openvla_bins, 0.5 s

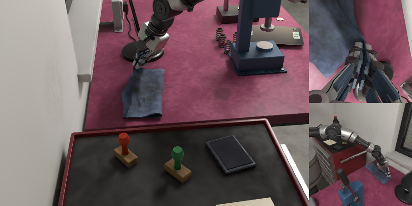R -47 -144 1278, -35 55 76, -65 -72 23, 2. Camera 1519, -4 -81 -59

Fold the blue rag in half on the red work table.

119 140 146 129 129 140 26
